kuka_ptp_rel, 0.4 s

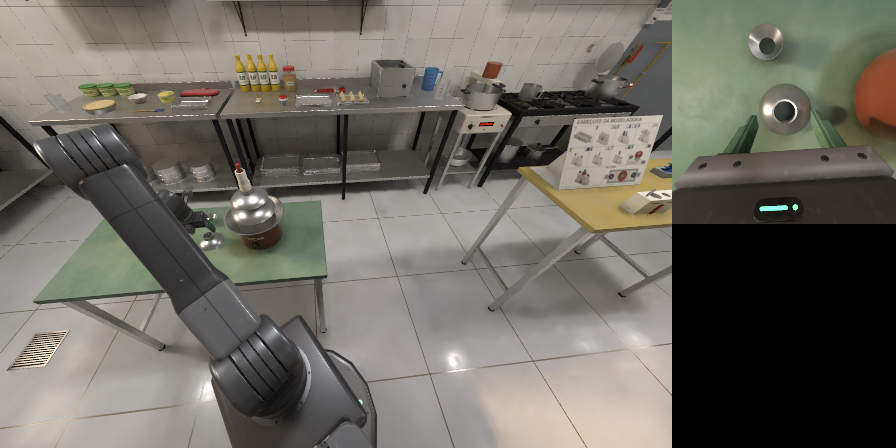R joints -10 59 76 -25 32 -121, 712 4 804, 30 -17 -94, -50 -86 0, 72. Torso joints 441. Base. Camera -104 -49 1484, 54 -42 -72, -61 -79 0

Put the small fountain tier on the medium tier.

PTP_REL {A1 0.56, A2 4.13, A3 -1.72, A4 -1.39, A5 -2.07, A6 1.17}
GRIP(57.7)
